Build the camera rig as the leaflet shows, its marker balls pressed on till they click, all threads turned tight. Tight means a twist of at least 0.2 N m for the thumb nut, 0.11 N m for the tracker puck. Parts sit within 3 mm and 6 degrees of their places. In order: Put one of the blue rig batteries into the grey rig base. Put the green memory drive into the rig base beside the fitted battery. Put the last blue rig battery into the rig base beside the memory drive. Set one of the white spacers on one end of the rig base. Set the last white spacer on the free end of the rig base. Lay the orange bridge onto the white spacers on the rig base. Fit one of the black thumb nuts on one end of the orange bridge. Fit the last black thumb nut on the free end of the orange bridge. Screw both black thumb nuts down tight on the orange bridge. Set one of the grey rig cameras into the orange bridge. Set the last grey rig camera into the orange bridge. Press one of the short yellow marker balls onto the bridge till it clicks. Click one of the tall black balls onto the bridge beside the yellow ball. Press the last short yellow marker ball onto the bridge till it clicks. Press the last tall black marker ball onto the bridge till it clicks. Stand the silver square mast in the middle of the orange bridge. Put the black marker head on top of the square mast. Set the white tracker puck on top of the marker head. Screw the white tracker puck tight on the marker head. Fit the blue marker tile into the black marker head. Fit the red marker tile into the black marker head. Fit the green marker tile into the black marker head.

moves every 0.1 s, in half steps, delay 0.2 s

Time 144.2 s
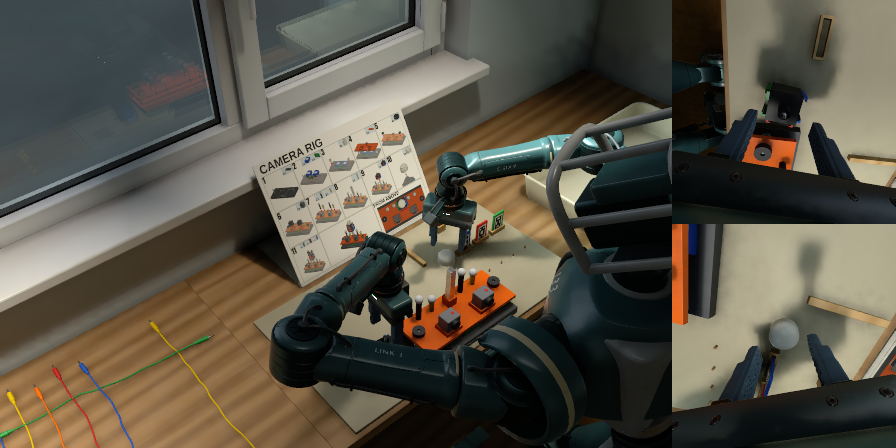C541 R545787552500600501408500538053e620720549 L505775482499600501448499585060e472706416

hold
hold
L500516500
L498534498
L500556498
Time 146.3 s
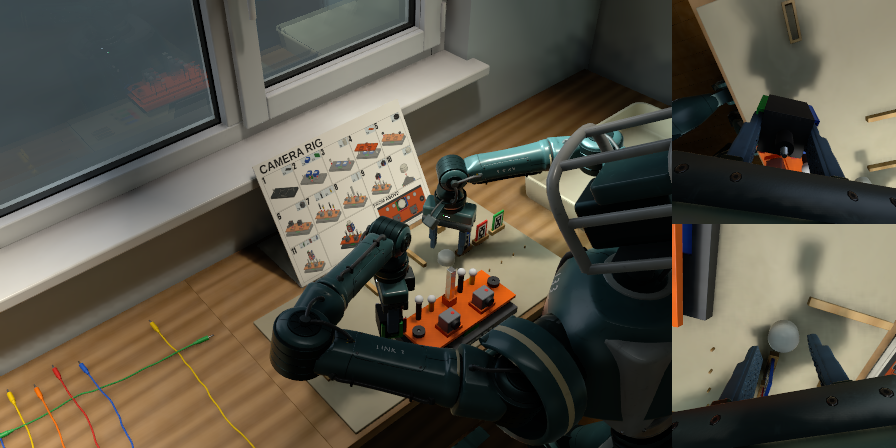C541 R545787552500600501408499539053e620720549 L509761484500600501499499600046e474699420

L565464550500564500500e530478574
L581478564500568500500e540488592
L591486572500570500500e551494600
L588496567500560498500e553498591
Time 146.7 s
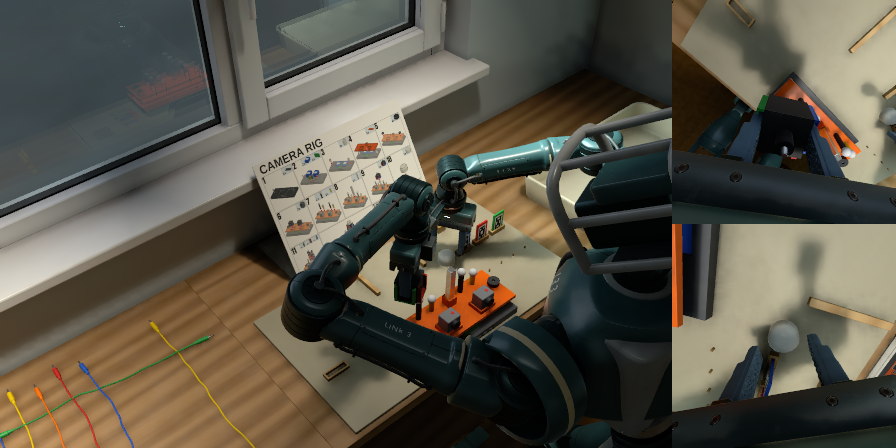C541 R545787552500600501408499539053e620720549 L521750494499600500548500588046e480695436

L575504554502544498500e549500571
L544514534502524498500
L518522514500510500500
L503516505
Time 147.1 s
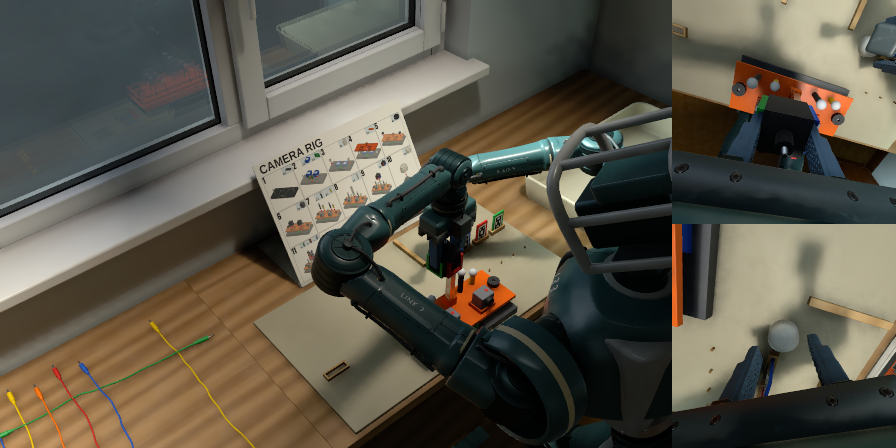C541 R546787552500600501408499539053e620720549 L539750508499600500579500561046e490695452

hold
hold
hold
L500502498
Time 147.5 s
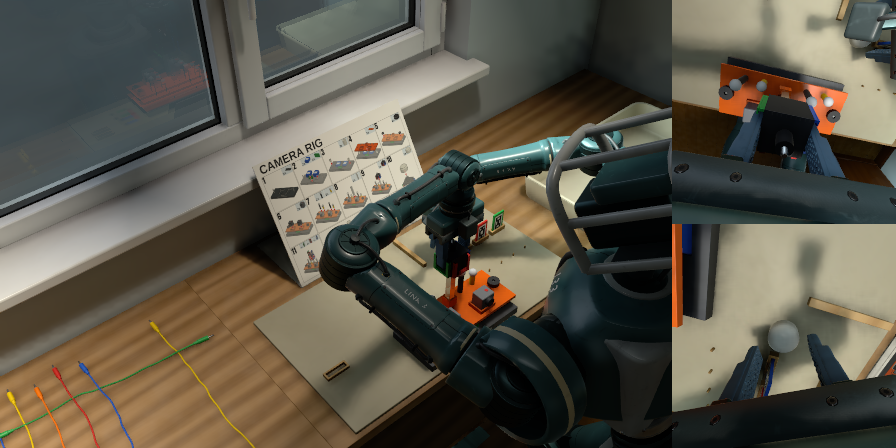C541 R545787552500600501408499539053e620720549 L540752509499600500580500561046e491696453

L502506498502500500500
L502510498
L500510498
L500510500
L500510500
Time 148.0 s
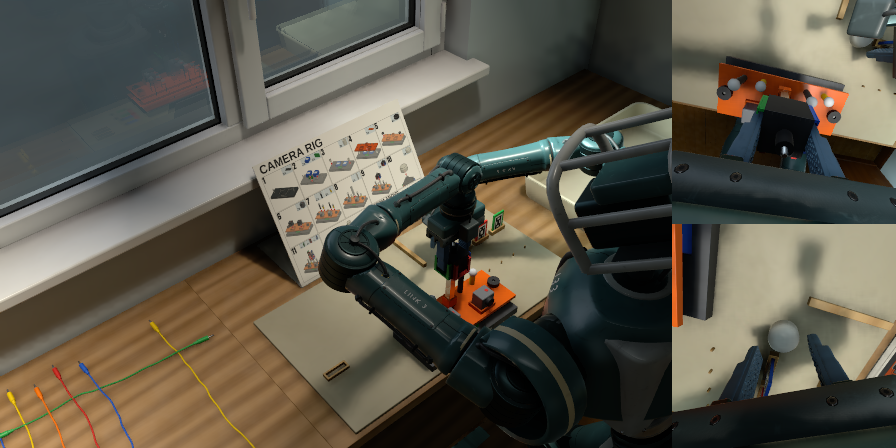C541 R545787552500600501408499539053e620720549 L540754508499600501580500561046e490697453

L500510500
L500510500
L500510500
L500510500
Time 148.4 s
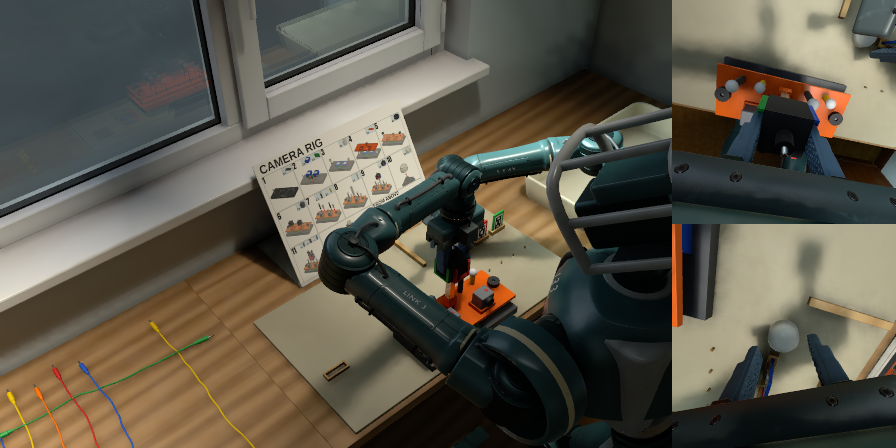C541 R545787552500600501408499539053e620720549 L540756508499600501580500561046e490698453

L500510500
L500510500
L500508500
L500508500
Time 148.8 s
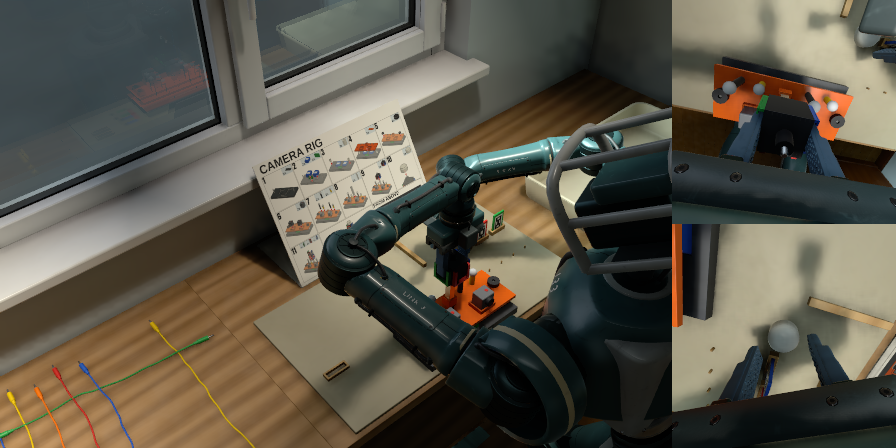C541 R545787552500600501408499539053e620720549 L540759508499600501580500561046e490699454

L500508500
hold
hold
L500500500
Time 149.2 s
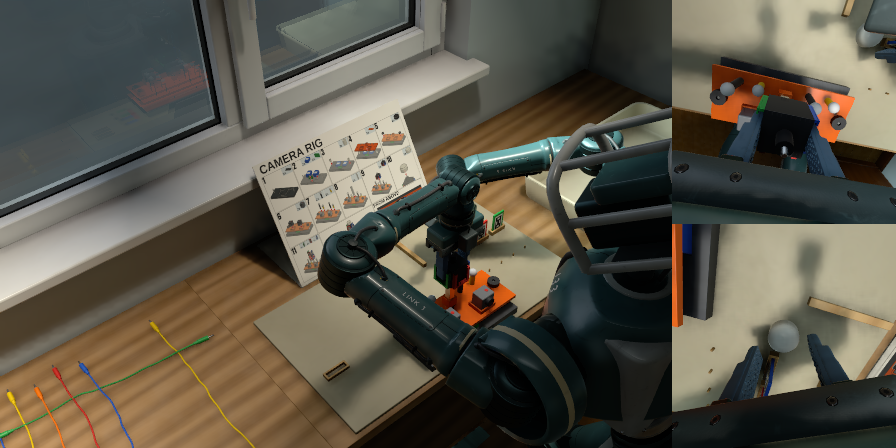C541 R545787552500600501408499539053e620720549 L540760508499600501580500561046e490700454

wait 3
R500508498 L500500500500500500512
R500518498
R500530498
R500536500
R500530500
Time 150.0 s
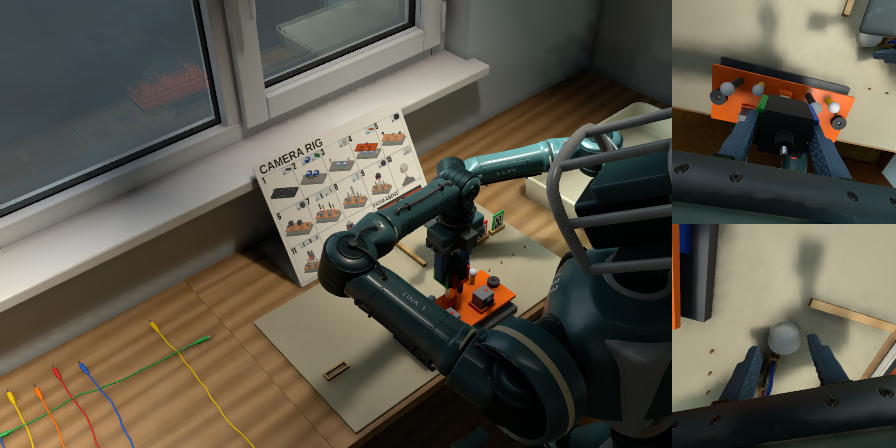C541 R545790552500600501408500539053e620722548 L540760508499600501580500561058e490700454

R500518500500500500475
R498508500
hold
R500500500
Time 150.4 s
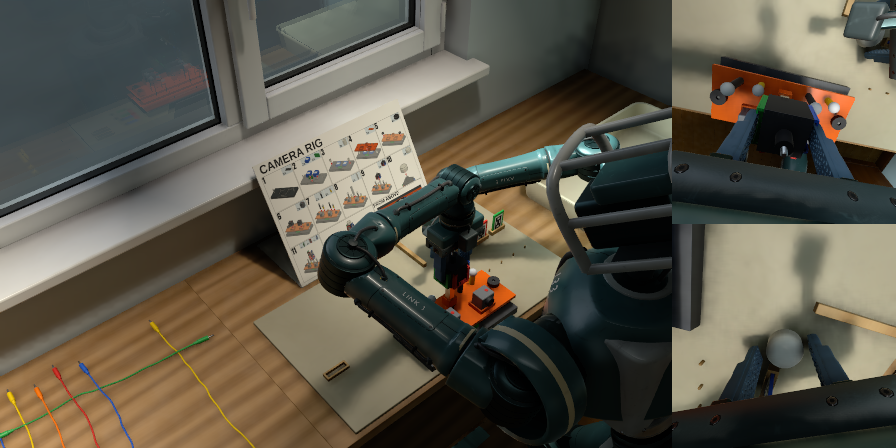C541 R545795552500600501408500539045e619724548 L540760508499600501580500561058e490700454

L500498500
L500484500
R500496500500498500500 L500466500
R500482500500494500500 L500440500
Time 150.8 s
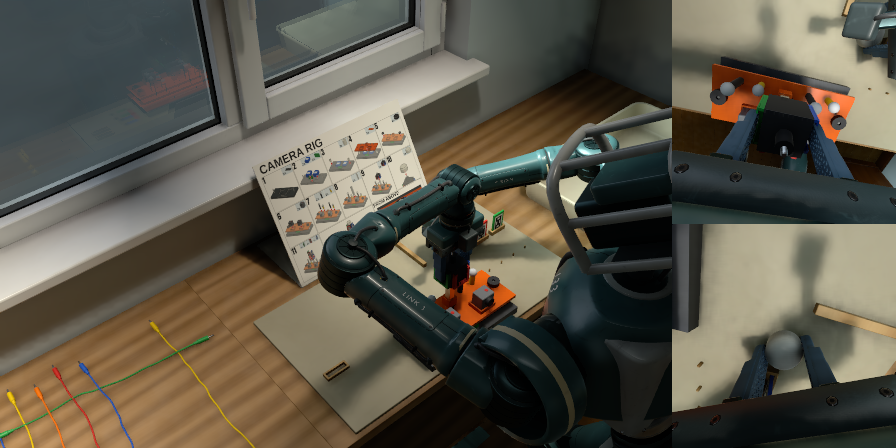C541 R545795552500600501408499539039e619724548 L540759508499600501580500561058e490699454

R500462500500486500500 L496424497
R498430498498464500500 L477434483e490468471
R499402494498440500500 L452458468e471480451
R498384489500420500500 L425480448e452498427
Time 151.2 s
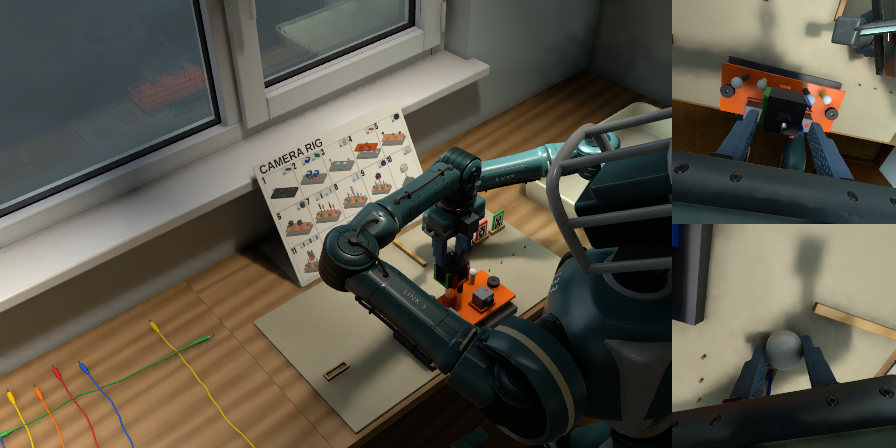C541 R545789552500600500405500530039e620720549 L539746508499600501580500561058e490693450

R499382484500408500500 L407494434e443512409
R496386471500398500500 L399502428e444518396
R496398460500398500500 L399504428e454522397
R496418452500406500500 L400508430e462528396
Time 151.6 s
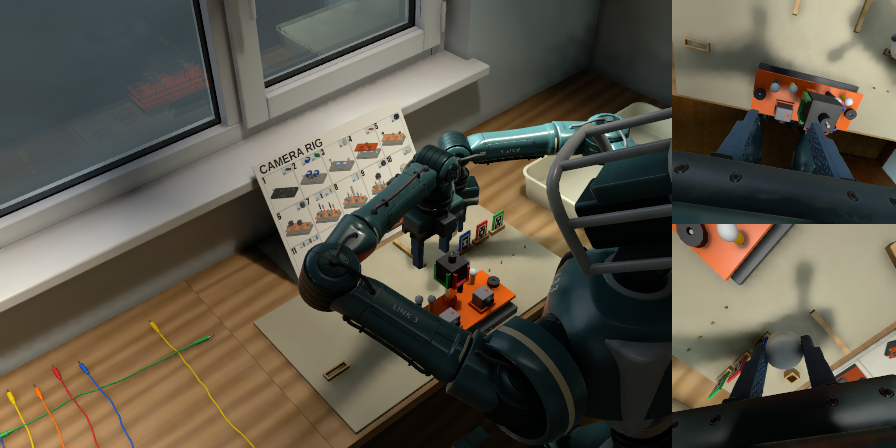C541 R545764549499600500405499469039e621709548 L522742496500600501580499561058e478695432

R493434443500412500500 L402512431e472528398
R491452427500414498500 L416522442e483526415
R490460410500412498500 L430538453e488530428
R490466398500412500500 L452558466e492534449
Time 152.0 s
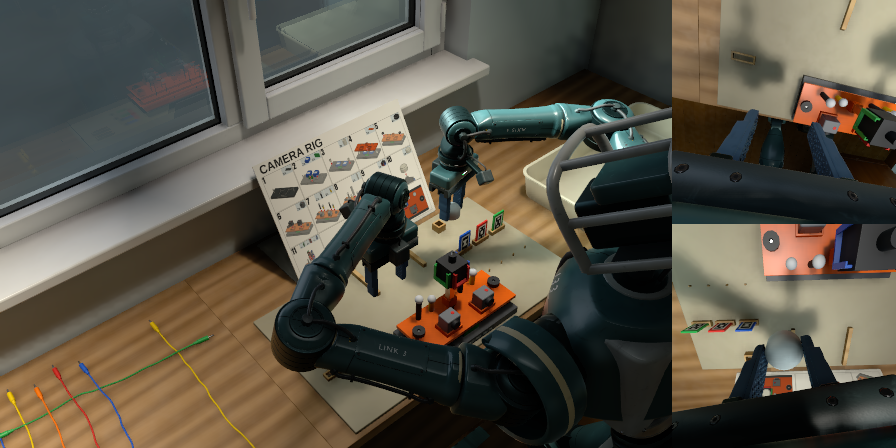C541 R544747535499600501455500411039e618702546 L499745479500600501580499561058e472701410

R490468392500414502500 L468570477e495532466
R489480404498434500500 L484562489e497526485
R493496427498456500500 L495544497e497518493
R496514458500478500500 L498524500e499506496
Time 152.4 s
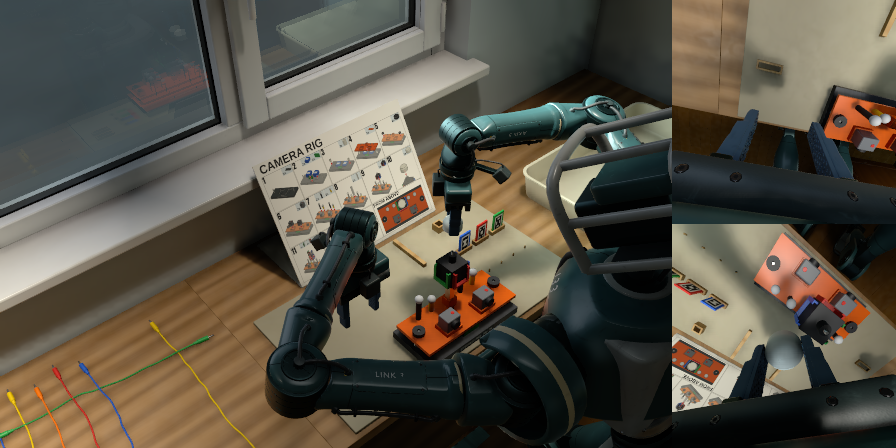C541 R542741515499600501509501400039e610699543 L492757473500600501580500561058e471707402

R499524485500492500500 L500508500500500500500
R500520498
hold
hold
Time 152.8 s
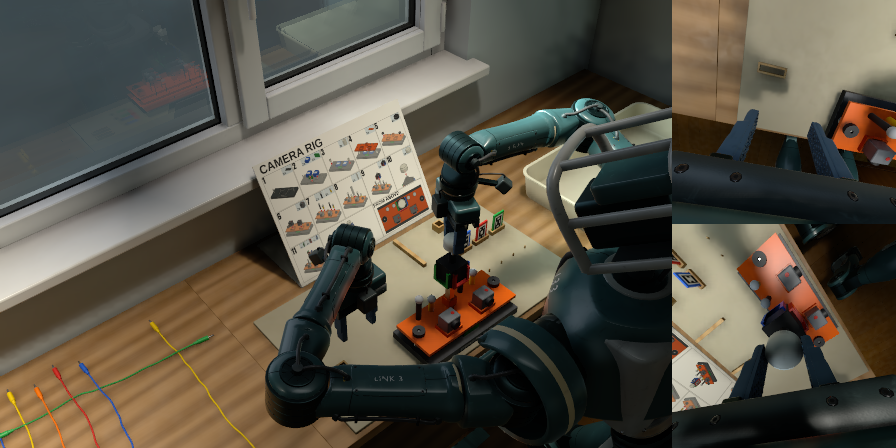C541 R542744507500600500524501403039e608701542 L491762473499600501580500560058e471708401

hold
R500502502
R500506500
R500510500
R500512500
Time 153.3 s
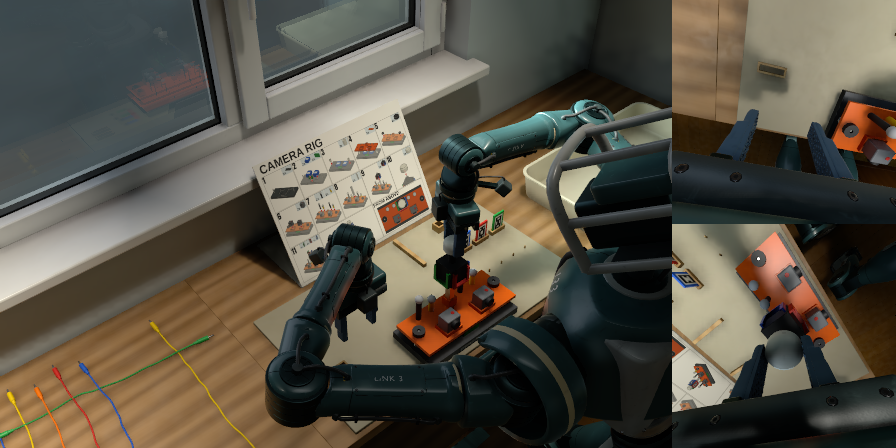C541 R542744508499600500524500403039e608701542 L491762473500600501580500560058e471708401

R500512500
R500510500
R500508500
hold
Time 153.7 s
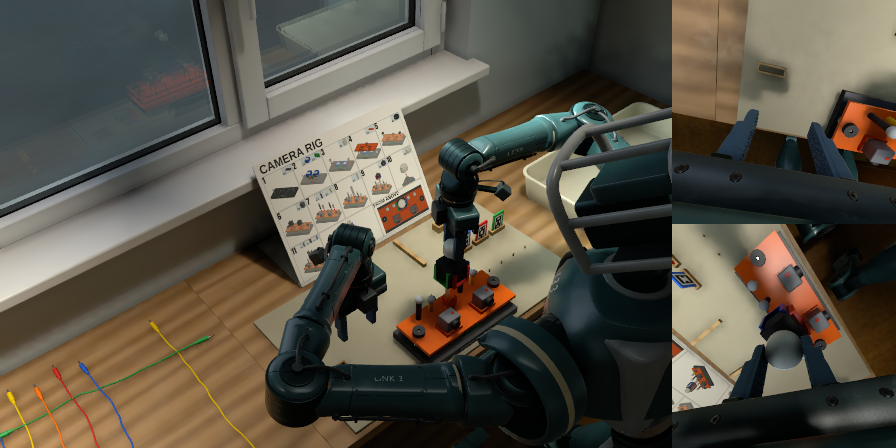C541 R542747508499600500524500403039e608702543 L491762473500600501580500560058e471708401

hold
R500502500500550500500
R500502500500598500500
R500502500498616500500
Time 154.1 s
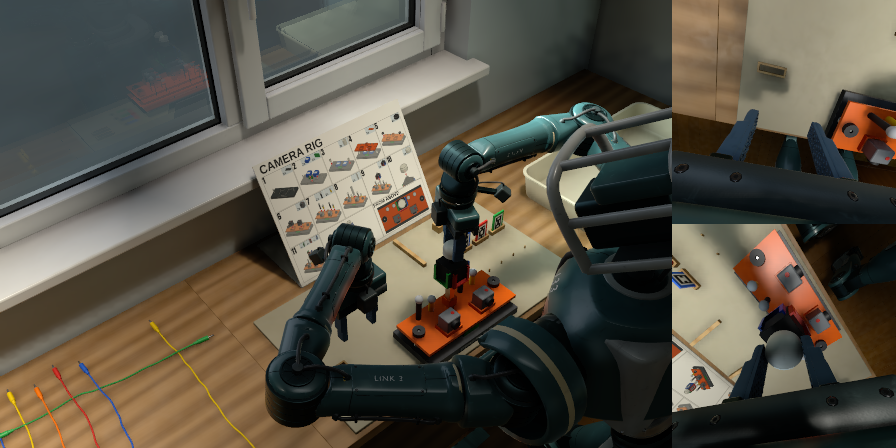C541 R542747508499600500500500400039e608702543 L491762473499600501580500560058e471708401

R500502500498612500500e503482496
R498502500500584500500
R498502500500556500500
R500502500500542500500
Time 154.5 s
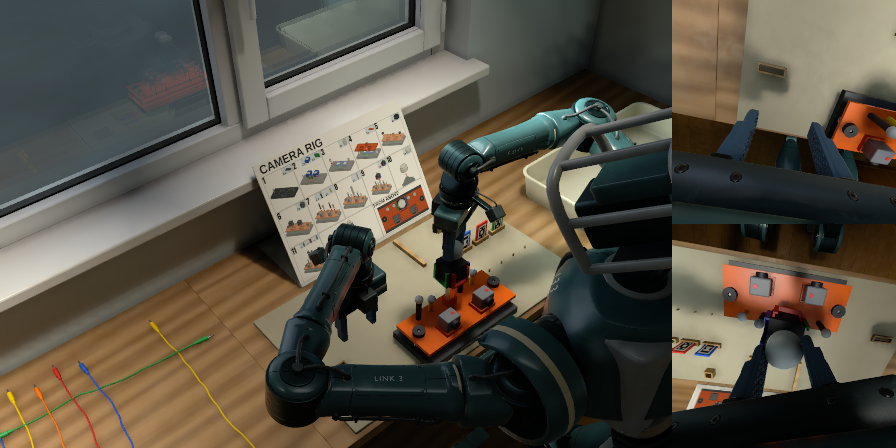C541 R542747507500600501435500424039e608699542 L491762473500600501580500560058e471708401

R500502500500538500500
R500502500500538500500
R500502500498544500500
R500502500498570500500
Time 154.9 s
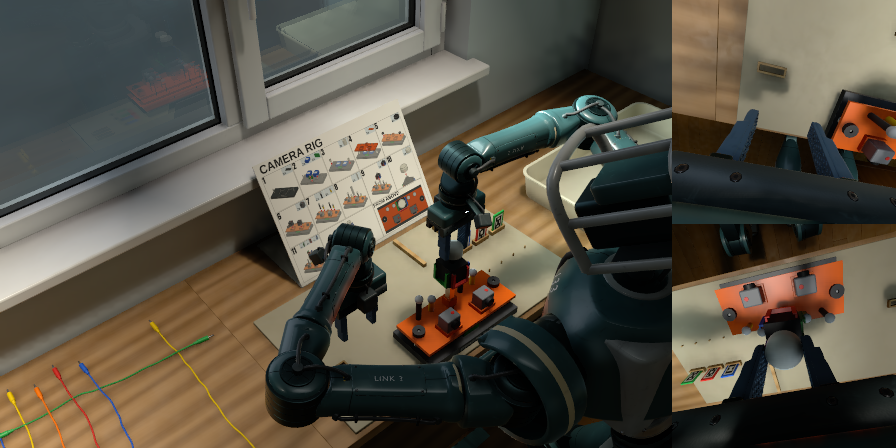C541 R542747507500600501417500444039e609698542 L491762473500600501580500560058e471708401

R498502500500598500500e503480495
R498502500500612500500
R500502500500616500500
R500502500500618502500
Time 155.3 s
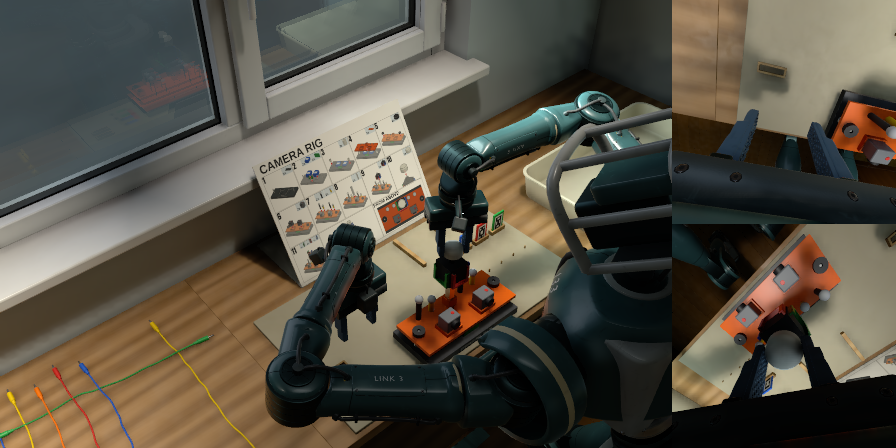C541 R542747507500600501402500517039e609694541 L491762473500600501580500560058e471708401

R500502500500616502500e506474493
R498502500498616500500
R498502500500616500500
R500502500500618500500
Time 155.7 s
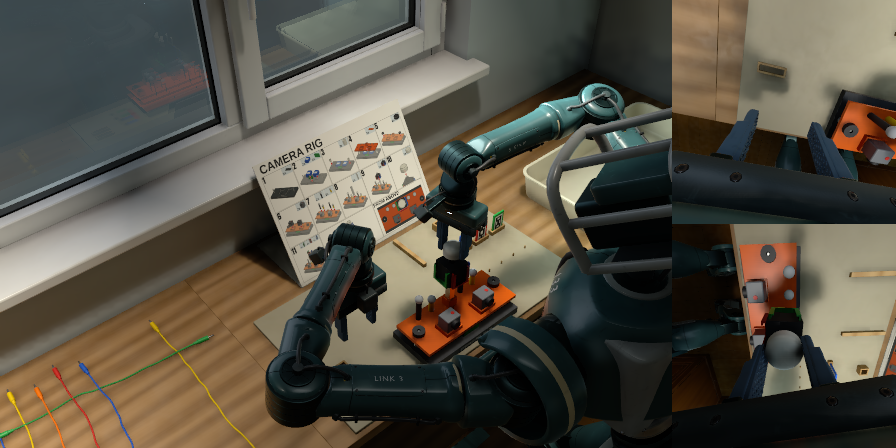C541 R542747507500600500441500580039e610689539 L491762473499600501580500560058e471708401

R500502500500618502500e504472489
R500502500500616500500
R500502500500614500500
R500502500500616500500e503470484
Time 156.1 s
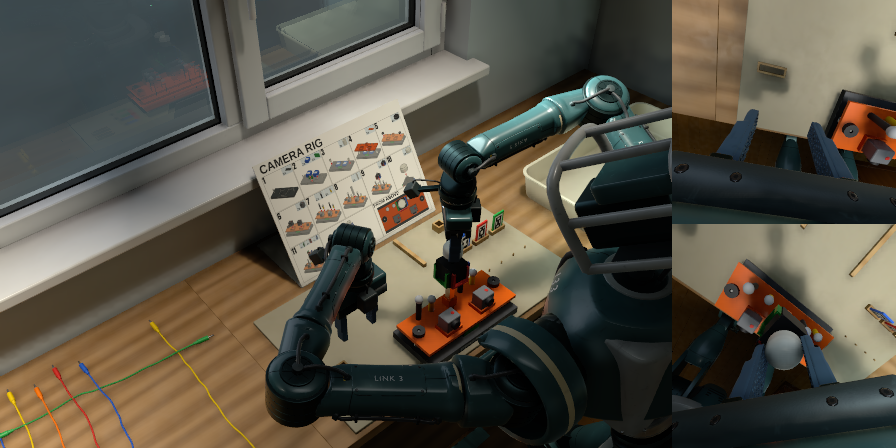C541 R542748508500600500525500597039e610684537 L491762473499600501580500560058e471708401

R500502500500610500500
R500502500500584500500
R500502500498554500500
R500502500498542502500
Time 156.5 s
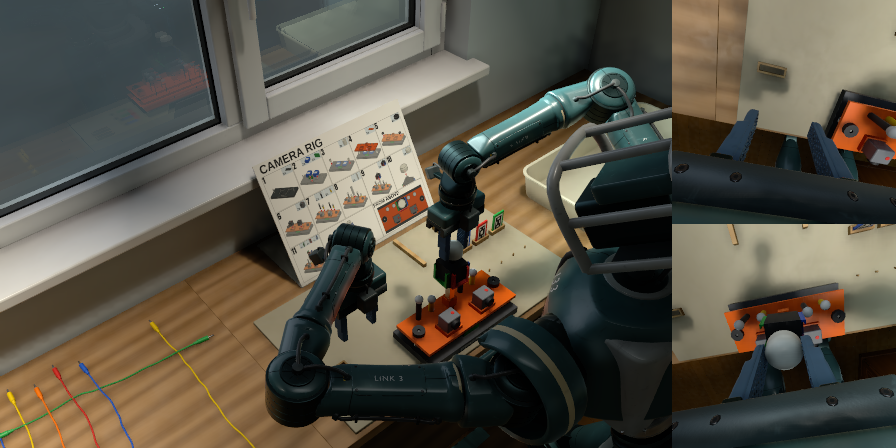C541 R542748508500600501585500553039e611678534 L491762473499600501580500560058e471708401

R498502500500540500500
R498502500500538500500
R498502500500542500500
R500502498500570502500e502476482
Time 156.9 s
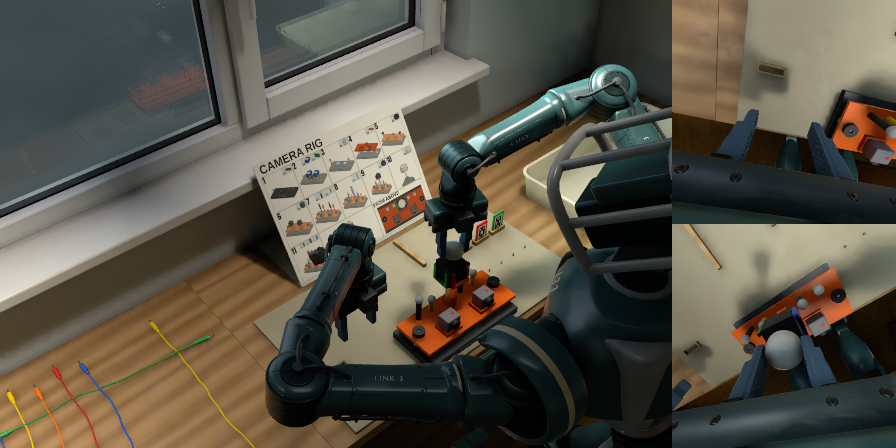C541 R542748508500600501597500524039e610676532 L491762473500600501580500560058e471708401

R500502498500592502500
R498502500500564502500
R498502500500524500500
hold
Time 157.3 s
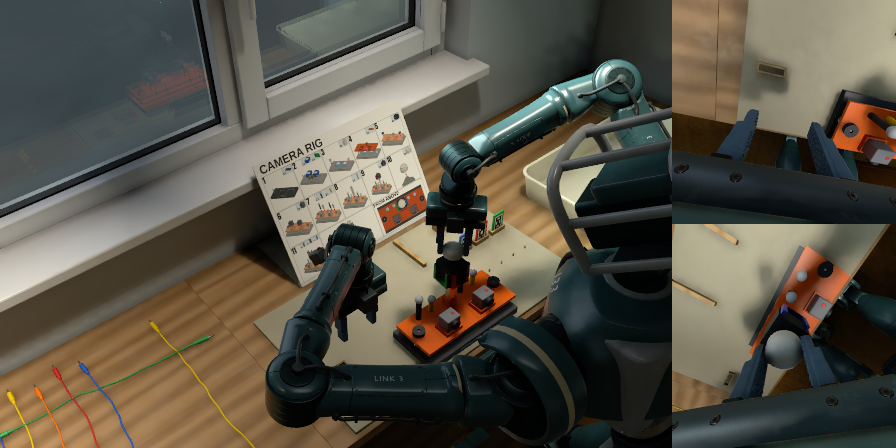C541 R542748508500600501596500473039e611671528 L491762473500600501580500560058e471708401

hold
R500500500500500500500
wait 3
R500500500500500500510
hold
hold
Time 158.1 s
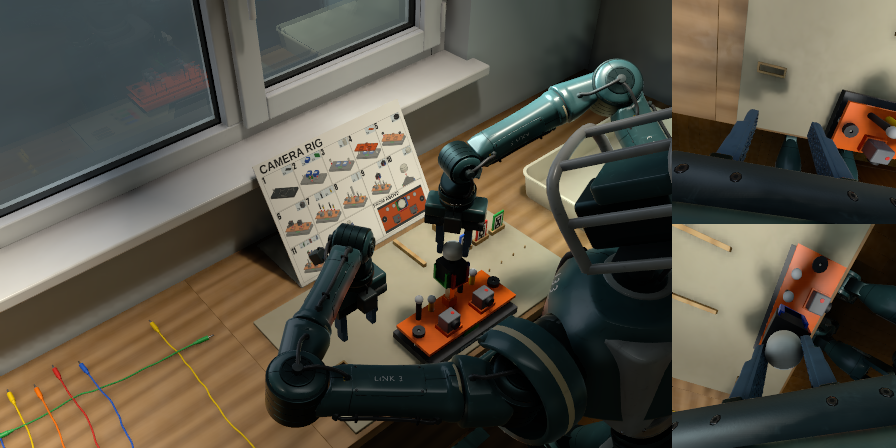C541 R542748508500600501596500471039e610671528 L491762473500600501580500560058e471708401

hold
R500500500500496500500
R498500500500458502500
R498502500500414502500
